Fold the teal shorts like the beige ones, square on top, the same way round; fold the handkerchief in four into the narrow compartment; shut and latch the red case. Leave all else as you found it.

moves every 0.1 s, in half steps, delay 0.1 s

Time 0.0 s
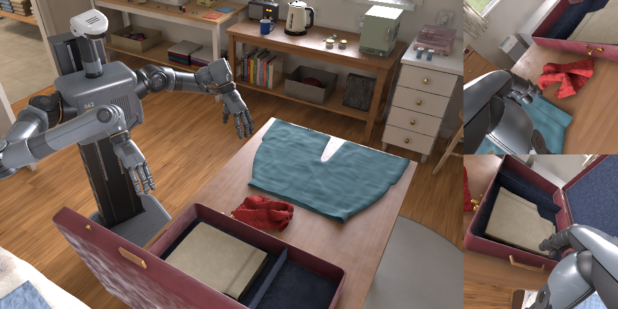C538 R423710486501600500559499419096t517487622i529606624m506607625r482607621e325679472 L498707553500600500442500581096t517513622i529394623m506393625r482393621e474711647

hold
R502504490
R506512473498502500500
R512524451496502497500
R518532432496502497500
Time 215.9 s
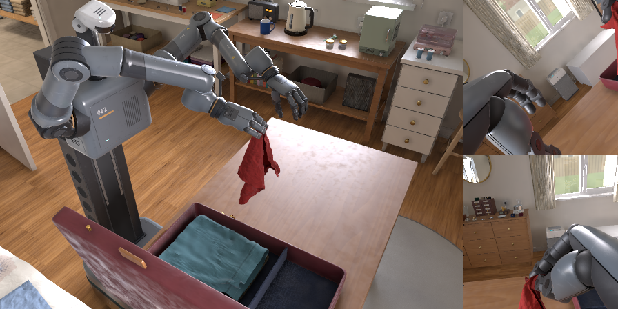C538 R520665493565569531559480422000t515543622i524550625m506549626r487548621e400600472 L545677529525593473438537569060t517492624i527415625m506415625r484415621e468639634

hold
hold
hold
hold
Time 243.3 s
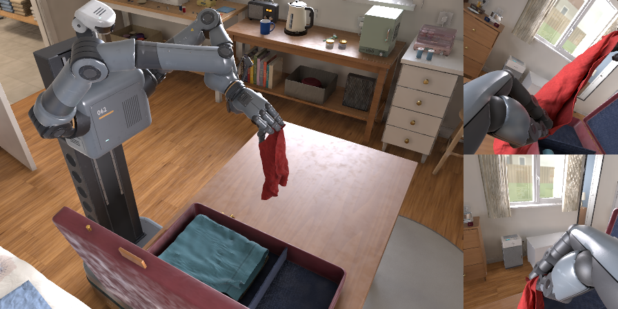C538 R530653480567574501530474408000t513545622i524550625m506552627r487548621e408604479 L523692503465530411407503537000t513457623i523454624m506451626r487452621e476630615

hold
L500498502
hold
hold
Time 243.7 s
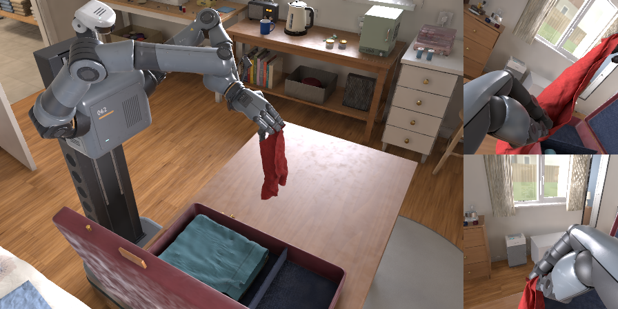C538 R530653479567574503532475409000t513545622i524550625m506552627r487548621e407604479 L523692504466531412407503537000t513457623i523454624m506451626r487452621e476630617

hold
hold
hold
hold
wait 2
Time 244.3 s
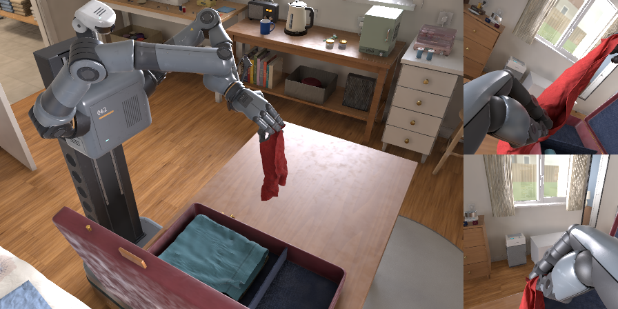C538 R530653479567574502531475409000t513545622i524550625m506552627r487548621e407604479 L523692504465531412407503537000t513457623i523454624m506451626r487452621e476630617

hold
hold
hold
hold
R498502502498496502500 L505496505503500496500
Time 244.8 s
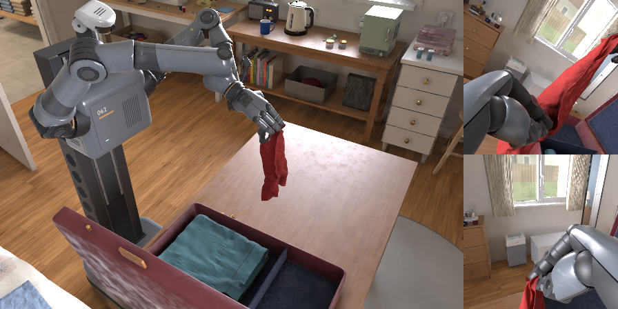C538 R530653479567574502531475409000t513545622i524550625m506552627r487548621e407604479 L523692504465531412407503537000t513457623i523454624m506451626r487452621e476630617

R497504505498494502500 L512492511507500493500
R494506509497492504500 L517488518510500490500
R492508511497488504500 L522484523513500488500
R492510509497486505500 L523484525515500487500
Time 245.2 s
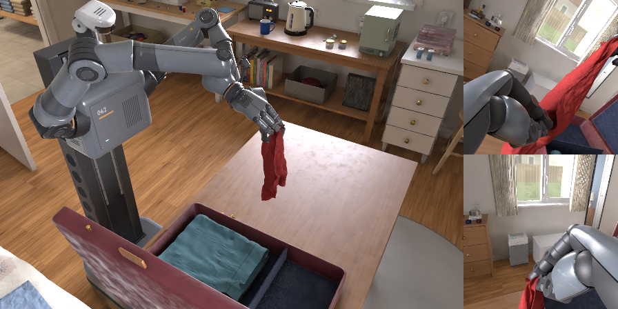C538 R530654481565576504537474411000t513545622i524549625m506552627r487548621e406603477 L526690507467538414408506538000t513457623i523454624m506451626r487452621e474631621

R492512509497486505500 L522484523517500487500
R492514509497486505500 L520484520517500487500
R492514509497488505500 L520484520515500487500
R492512509497488505500 L518486522515502487500
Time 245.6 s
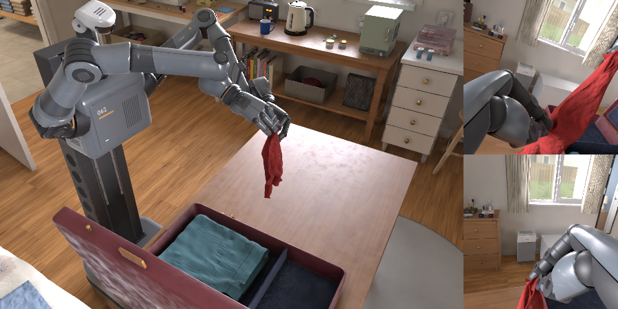C538 R528657483562578508546473415000t513545622i524549625m506552627r487548621e405603475 L531688511471550418408510539000t513457623i523454623m506451626r487452621e472633626

R492514511495486505500 L516486520515502487500
R492514509497486504500 L515486517515502487500
R491514506497486504500 L513488517515500485500
R491516506495488505500 L511488518515500485500
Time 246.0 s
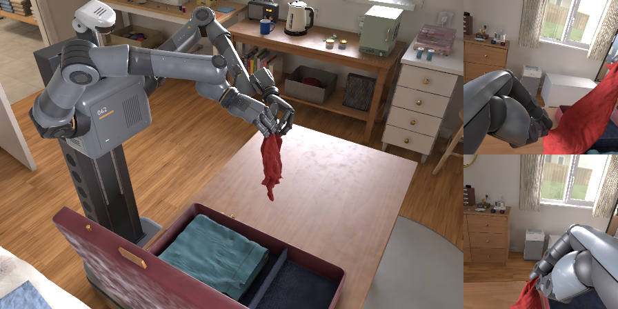C538 R526661485557581513556473421000t513545622i524549625m506552627r487548621e404603472 L536685517477563426410516541000t513457623i523454623m506450626r487452621e469630627

R492516509493490507500 L509488518515502487500
R492516509493490507500 L511488518515500487500
R493516507493490507500 L511488518517500487500
R493516507491490506500 L511488516517500487500
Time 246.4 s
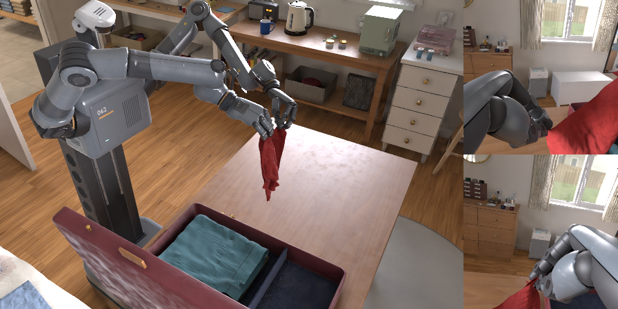C538 R524665487553584513563472428000t513545622i524549625m506552627r487548621e404604471 L538683521485573434412521543000t513457623i523454623m506450626r487452621e465622623

R493518507491492504500 L509490516515500487500
R492518509493492505500 L509490516515500487500
R492518511493490507500 L509490516515500487500
R493518507493490507500 L509490514515500487500
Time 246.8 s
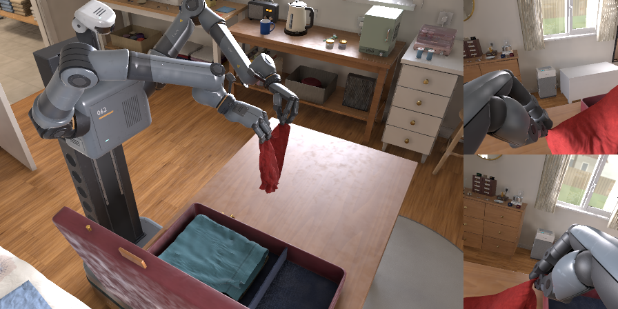C538 R523668488549587511568470433000t513545622i524549625m506552627r487548621e404604471 L541681524492581441414524545000t513457623i523454624m506450626r487452621e463618621

R493520505493490507500 L508492512517500487500
R491520506491490506500 L508492512517500485500
R490520508491490504500e502498509 L505492513515500485500
R492520509493490505500 L505492513515500487500t504504502i501493502m500500499r500496500
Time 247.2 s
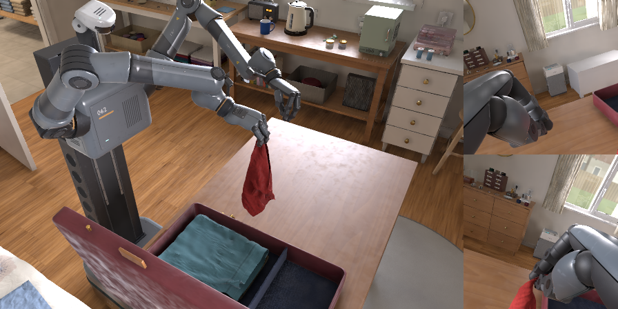C538 R521673490543590508575469441000t513545622i524549625m506552627r487548621e405604471 L543679528502588453417528549000t513455622i523456623m506449626r487452621e459613619

R492520509493492507500 L507492514515500487500m500500499
R493518505493494505500 L507494507512500490500t504501501i500496501m500501498
R496514501495494503500 L504496503507500493500t503497499i500499500r500499500
L502498502505500495500
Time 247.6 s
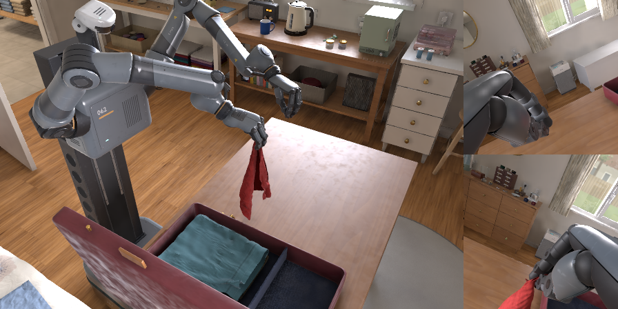C538 R519677491540592506579469447000t513545622i524549625m506552627r487548621e405605471 L545678531510592461420530551000t514457623i524451624m506448626r487448621e457611617

Lt502500499i500499500m500501499
Lt502501500i500498501
Lt502500499
R500500500
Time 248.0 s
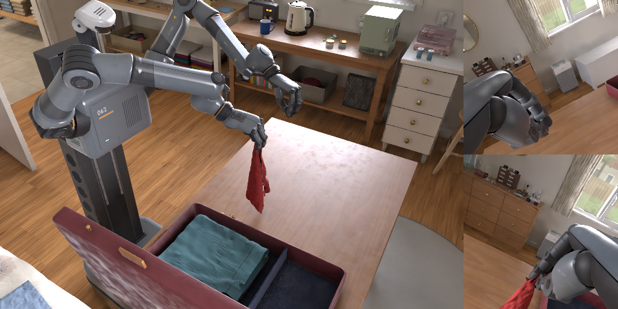C538 R519678491539592506580469448000t513546622i524549625m506552627r487548621e405605471 L545678531511592463420531552000t514457622i524450624m506447625r487449621e457611617

Lt501500499i500499500
L498500500
hold
L498500500
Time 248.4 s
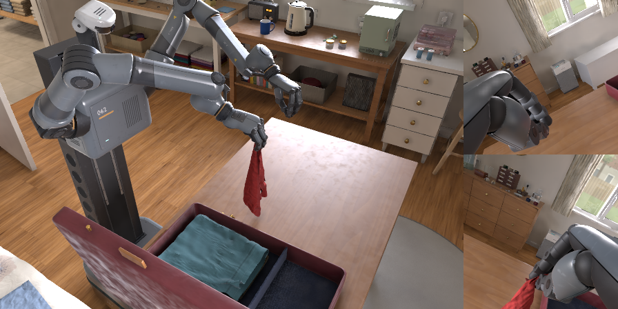C538 R519678491539592506580469448000t513546622i524549625m506552627r487548621e405605471 L545678531511592463420531552000t515458622i524449625m506448625r487449621e457611618

hold
hold
Lt501499500
hold
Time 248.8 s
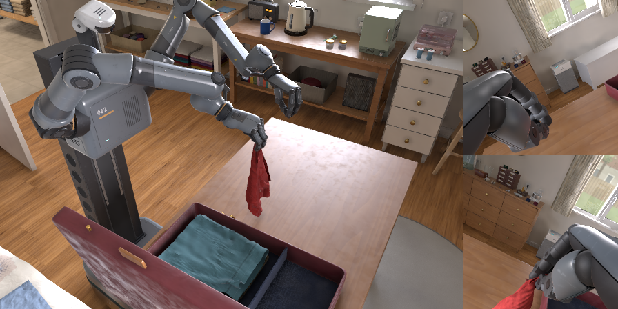C538 R519678491539592506580469448000t513546622i524549625m506552627r487548621e405605471 L545678531511592463420531552000t515458622i524448625m506448625r487449621e457612618

hold
hold
hold
hold
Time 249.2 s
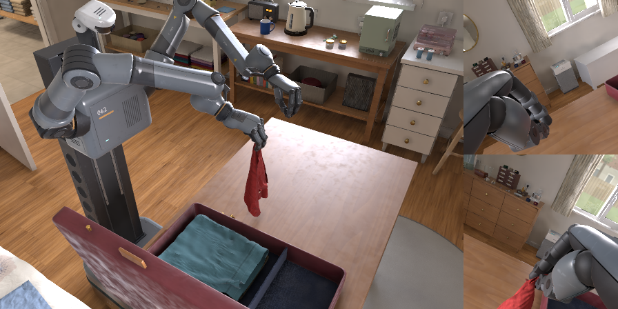C538 R519678491539592506580469448000t513546622i524549625m506552627r487548621e405605471 L545678531511592463420531552000t515458622i524448625m506448625r487449621e457612618

Lm500501499
Lm500502499
hold
hold
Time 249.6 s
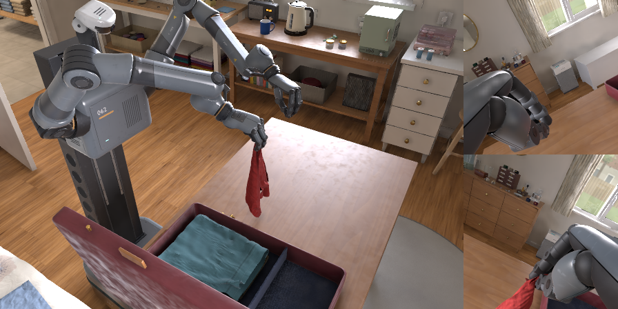C538 R519678491539592506580469448000t513546622i524549625m506552627r487548621e405605471 L545678531511592463420531552000t515458622i524448625m506448625r487449621e457612618

hold
Li500501500
hold
hold
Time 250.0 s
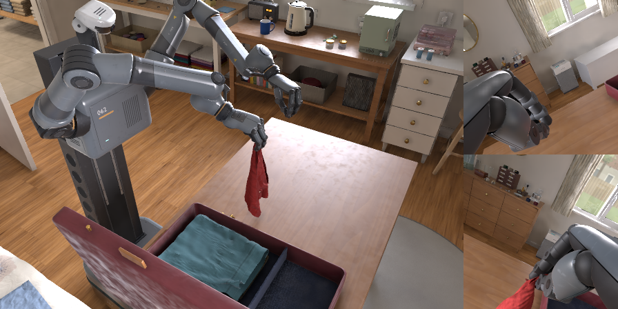C538 R519678491539592506580469448000t513546622i524549625m506552627r487548621e405605471 L545678531511592463420531552000t515458622i524448625m506449625r487449621e457612618

Li500501499
hold
hold
hold
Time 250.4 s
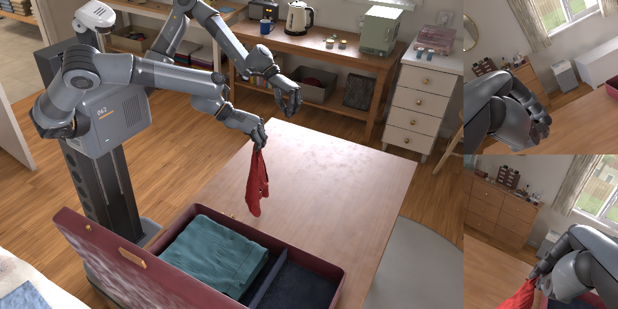C538 R519678491539592506580469448000t513546622i524549625m506552627r487548621e405605471 L545678531511592463420531552000t515458622i524448624m506449625r487449621e457612618

hold
Lt501498500
B500500501
R498500498 L500498502 B500500503
R497500495 L501500506 B500500505
R497500495498502500500 L500500510500498500500 B500500507
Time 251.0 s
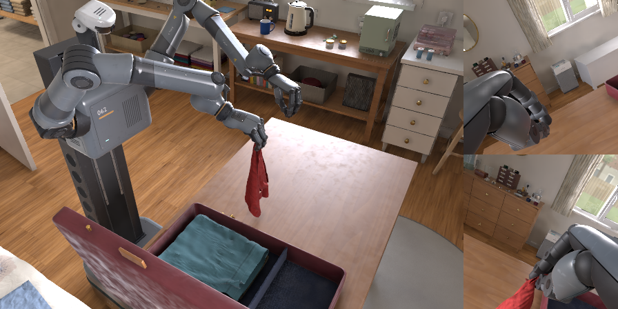C538 R519678492539592506580469449000t513546622i524549625m506552627r487548621e406605471 L545677532511592463420531552000t515458622i524448624m506448625r487449621e456611618

R497498493 L500500510 B500500509
R496498491500502500500 L500500510 B500500511
R493500484500504500500 L500500510500498500500 B500500512
R492500480500504500500 L500500510 B500500514
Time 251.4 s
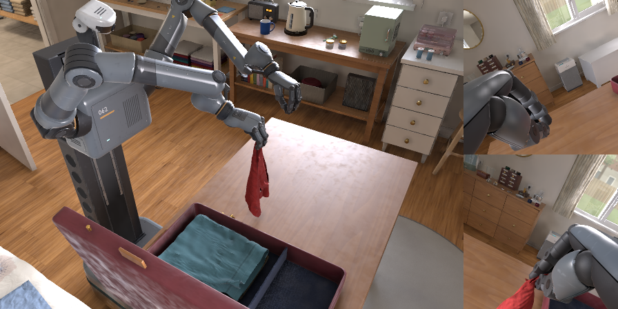C538 R520678494539592506581469450000t513546622i524549625m506552627r487548621e407604472 L545678539513592463418531548000t515458622i524448624m506448625r487449621e453611622

R491498476500504500500 L500500508 B500500515
R489500473500506502500 L498498508500498500500 B500500517
R488500471500506502500 L498498508 B500500518
R488500469500506500500 L500500508 B500500520
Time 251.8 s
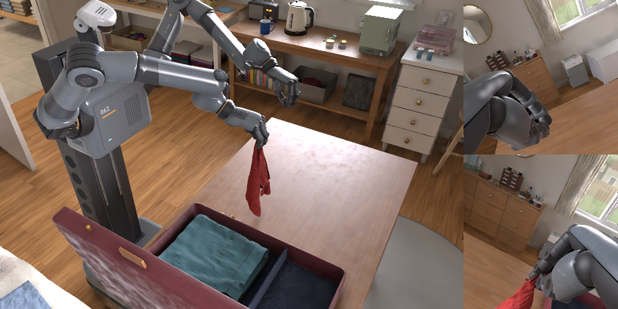C538 R520678495538592506581469450000t513546622i524549625m506552627r487548621e409603471 L546677549515592464415531543000t515458622i524448624m506448625r487449621e448611626

R486500467500506500500 L500500508 B500500520
R485500462500508500500e483490493 L499500506500498500500 B500500521
R484500460500508500500 L499500504 B500500522
R484500460500508500500 L499498506 B500500523
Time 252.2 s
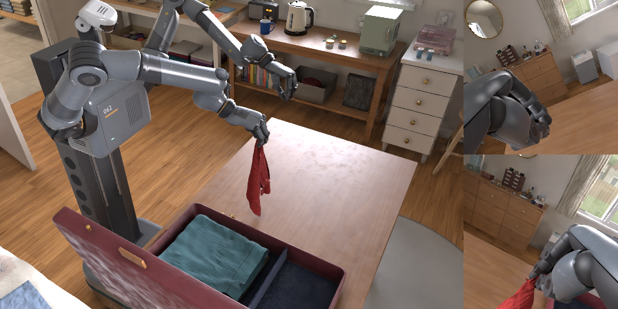C538 R521678496539592507582469451000t513546622i524549625m506552627r487548621e410602471 L545678561517592465412531537000t515458622i524448624m506448625r487449621e443611631

R484500458500508502500 L499500506 B500500524
R482500456498510502500 L499500504 B500500524
R483500454498510500500 B500500524
R483500454500510500500 B500500524
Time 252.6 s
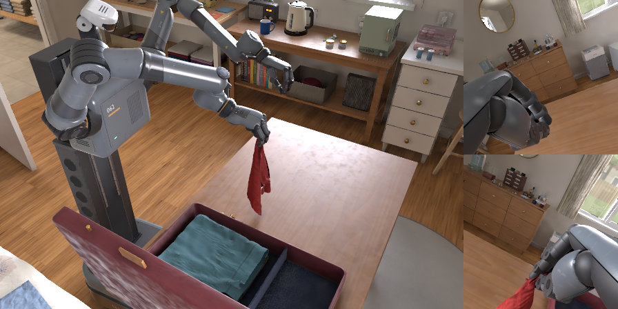C538 R521678497538592507582469452000t513546622i524549625m506552627r487548621e412601470 L544678573520592466410530531000t515458622i524448624m506448625r487449621e438611634

R483498454500508500500 B500500524
R481500453500508500500e478492487 B500500524
R481500451500510500500 B500500523
R483500454500510500500 L500500498 B500500522
